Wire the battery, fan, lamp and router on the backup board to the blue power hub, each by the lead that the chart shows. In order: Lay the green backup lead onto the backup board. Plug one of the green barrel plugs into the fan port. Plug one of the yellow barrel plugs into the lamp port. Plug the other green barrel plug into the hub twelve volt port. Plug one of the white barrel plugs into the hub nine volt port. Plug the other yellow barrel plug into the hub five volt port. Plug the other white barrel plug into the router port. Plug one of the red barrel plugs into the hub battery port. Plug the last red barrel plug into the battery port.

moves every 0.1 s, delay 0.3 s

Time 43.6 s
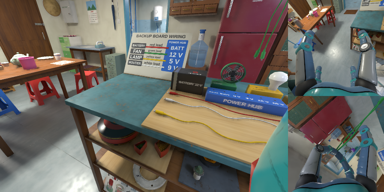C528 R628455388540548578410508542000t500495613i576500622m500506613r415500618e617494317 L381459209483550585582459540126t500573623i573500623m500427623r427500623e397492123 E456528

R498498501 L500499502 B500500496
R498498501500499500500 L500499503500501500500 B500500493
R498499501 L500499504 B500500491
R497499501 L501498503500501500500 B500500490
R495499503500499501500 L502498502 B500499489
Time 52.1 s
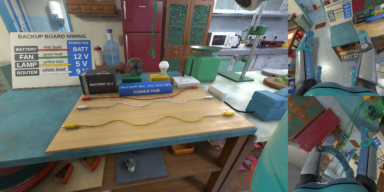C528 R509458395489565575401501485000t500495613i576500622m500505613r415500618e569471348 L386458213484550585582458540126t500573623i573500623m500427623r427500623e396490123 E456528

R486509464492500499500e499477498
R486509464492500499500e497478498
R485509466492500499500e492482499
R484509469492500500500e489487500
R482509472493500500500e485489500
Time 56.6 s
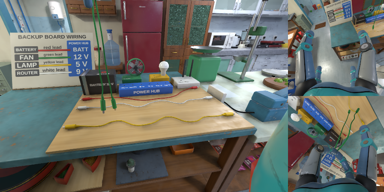C528 R470480339495594534401500485000t500495613i576500622m500505613r415500618e541442343 L386458213484550585582458540126t500573623i573500623m500427623r427500623e396489123 E456528

hold
hold
hold
hold
hold
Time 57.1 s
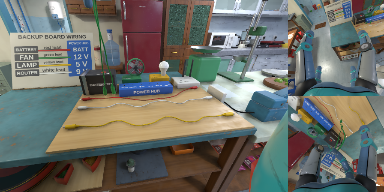C528 R470480339495594534401500485000t500495613i576500622m500505613r415500618e541442343 L386458213484550585582458540126t500573623i573500623m500427623r427500623e396489123 E456528

hold
hold
hold
hold
hold
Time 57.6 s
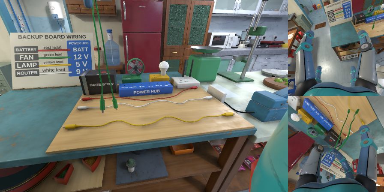C528 R470480339495594534401500485000t500495613i576500622m500505613r415500618e541442343 L386458213484550585582458540126t500573623i573500623m500427623r427500623e396489123 E456528

hold
hold
hold
hold
hold
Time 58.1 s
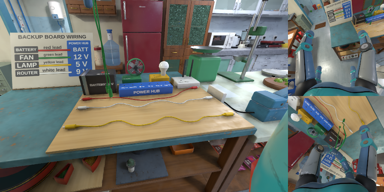C528 R470480339495594534401500485000t500495613i576500622m500505613r415500618e541442343 L386458213484550585582458540126t500573623i573500623m500427623r427500623e396489123 E456528

hold
hold
hold
hold
hold
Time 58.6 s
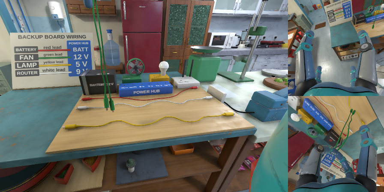C528 R470480339495594534401500485000t500495613i576500622m500505613r415500618e541442343 L386458213484550585582458540126t500573623i573500623m500427623r427500623e396489123 E456528

hold
hold
hold
hold
hold
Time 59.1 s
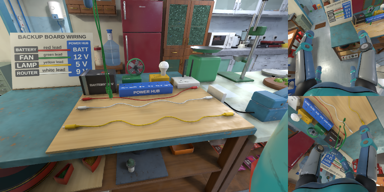C528 R470480339495594534401500485000t500495613i576500622m500505613r415500618e541442343 L386458213484550585582458540126t500573623i573500623m500427623r427500623e396489123 E456528

hold
hold
hold
hold
hold
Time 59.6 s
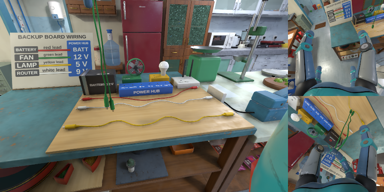C528 R470480339495594534401500485000t500495613i576500622m500505613r415500618e541442343 L386458213484550585582458540126t500573623i573500623m500427623r427500623e396489123 E456528

hold
hold
hold
hold
hold
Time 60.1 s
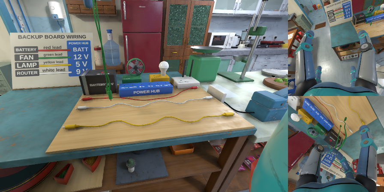C528 R470480339495594534401500485000t500495613i576500622m500505613r415500618e541442343 L386458213484550585582458540126t500573623i573500623m500427623r427500623e396489123 E456528

hold
hold
hold
hold
hold
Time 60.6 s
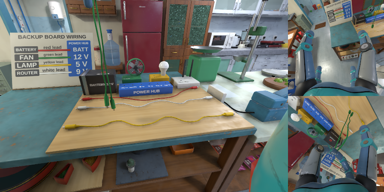C528 R470480339495594534401500485000t500495613i576500622m500505613r415500618e541442343 L386458213484550585582458540126t500573623i573500623m500427623r427500623e396489123 E456528

hold
hold
hold
hold
hold
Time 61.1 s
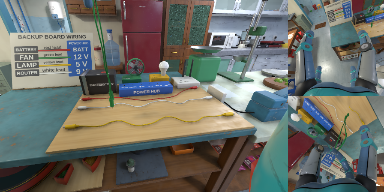C528 R470480339495594534401500485000t500495613i576500622m500505613r415500618e541442343 L386458213484550585582458540126t500573623i573500623m500427623r427500623e396489123 E456528

hold
hold
hold
hold
hold
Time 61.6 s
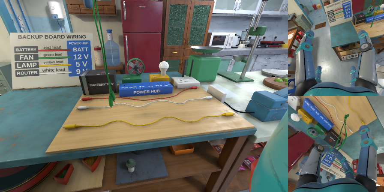C528 R470480339495594534401500485000t500495613i576500622m500505613r415500618e541442343 L386458213484550585582458540126t500573623i573500623m500427623r427500623e396489123 E456528

hold
hold
hold
hold
hold
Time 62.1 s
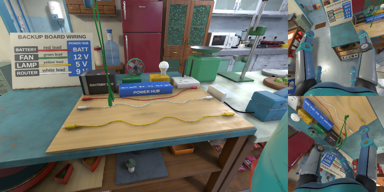C528 R470480339495594534401500485000t500495613i576500622m500505613r415500618e541442343 L386458213484550585582458540126t500573623i573500623m500427623r427500623e396489123 E456528

hold
R500500499
R499503498
R498506496
R497508495
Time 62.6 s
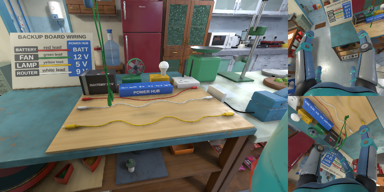C528 R470480339495594534401500485000t500495613i576500622m500505613r415500618e541442343 L386458213484550585582458540126t500573623i573500623m500427623r427500623e396489123 E456528

R497510495
R497510496
R497510496
R497510495
R497510495
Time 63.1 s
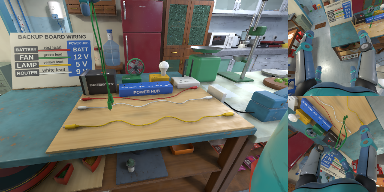C528 R468484337495594534401500485000t500495613i576500622m500505613r415500618e539443344 L386458213484550585582458540126t500573623i573500623m500427623r427500623e396489123 E456528

R497509496
R498508498
R498506500
R498503504
R498501508
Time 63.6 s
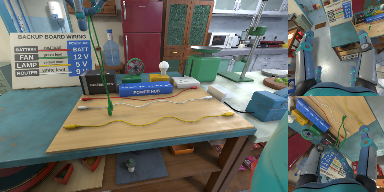C528 R466490335495594534401500485000t500495613i576500622m500505613r415500618e537446344 L386458213484550585582458540126t500573623i573500623m500427623r427500623e396489123 E456528

R498500510
R498499511
R498498511
R498498510
R498499510
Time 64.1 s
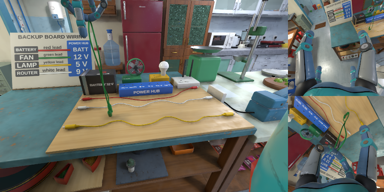C528 R465493338495594534401500485000t500495613i576500622m500505613r415500618e536448344 L386458213484550585582458540126t500573623i573500623m500427623r427500623e396489123 E456528

R498499510
R498499510
R499500509
R501503506
R503505502
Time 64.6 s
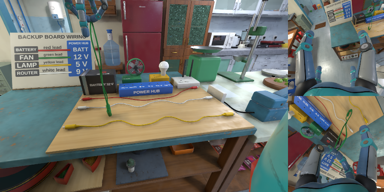C528 R463493344495594534401500485000t500495613i576500622m500505613r415500618e536449345 L386458213484550585582458540126t500573623i573500623m500427623r427500623e396489123 E456528

R505506500
R506507498
R510508496
R514509494
R516509494
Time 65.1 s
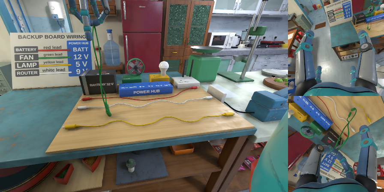C528 R464495347495594534401500485000t500495613i576500622m500505613r415500618e538450345 L386458213484550585582458540126t500573623i573500623m500427623r427500623e396489123 E456528

R516509494e513500502
R517509493
R518510494
R520512496
R522514498
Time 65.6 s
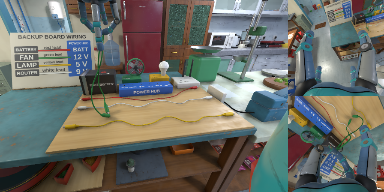C528 R471501345495594534401500485000t500495613i576500622m500505613r415500618e544452347 L386458213484550585582458540126t500573623i573500623m500427623r427500623e396489123 E456528

R523515499499500500500
R524515500
R524515500499500499500
R524516499
R524517500499500500500
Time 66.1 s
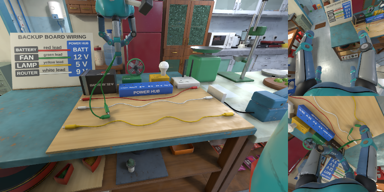C528 R482508343495594533401500485000t500495613i576500622m500505613r415500618e554454348 L386458213484550585582458540126t500573623i573500623m500427623r427500623e396490123 E456528

R525519502498500500500
R525521503497500499500
R525521503
R524521503498500500500
R525521504497499500500
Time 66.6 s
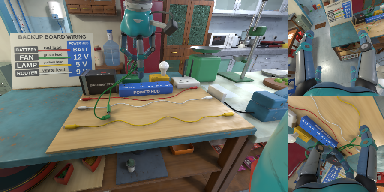C528 R495518343495595531401500485000t500495613i576500622m500505613r415500618e567457347 L386458213484550585582458540126t500573623i573500623m500427623r427500623e396490123 E456528

R525522504497500499500
R524522503497500499500
R521521503497500500500
R520519503497500500500
R518519503497500499500
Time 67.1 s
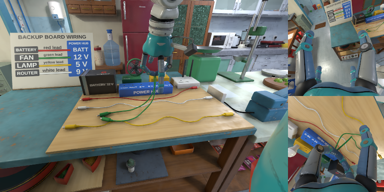C528 R508531345496596526401500485000t500495613i576500622m500505613r415500618e580460345 L386458213484550585582458540126t500573623i573500623m500427623r427500623e396490123 E456528

R515519503496500499500
R515519502496500500500
R515518502497500500500
R515518502497500499500
R515518503496500499500
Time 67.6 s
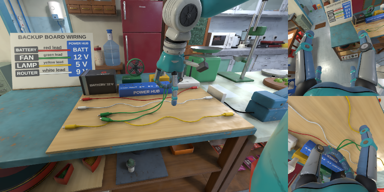C528 R518543347497598520401500485000t500495613i576500622m500505613r415500618e587462342 L386458213484550585582458540126t500573623i573500623m500427623r427500623e396490123 E456528

R515518503496500500500
R514517502497500500500
R511513501498500500500
R507508500e499499500
R504504501499500499500e499498501
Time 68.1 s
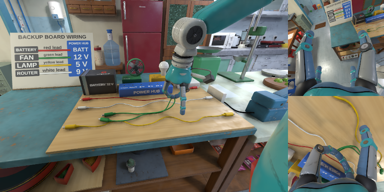C528 R527553348498599513401500485000t500495613i576500622m500505613r415500618e591464340 L386458213484550585582458540126t500573623i573500623m500427623r427500623e396490123 E456528

hold
R500499499500500500500
hold
hold
hold
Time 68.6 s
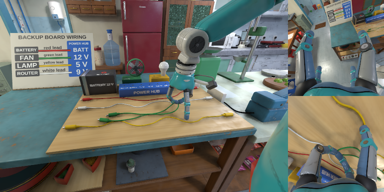C528 R530558349499599510401500485000t500495613i576500622m500505613r415500618e592465340 L386459213484550585582458540126t500573623i573500623m500427623r427500623e396490123 E456528

hold
Rt500508492i501500499m500487489r499500499
Rt500496496i509500495m500501494r496500497
Rt500483499i515500492m500516498r493500495
Rt500479500i515500491m500521499r492500494
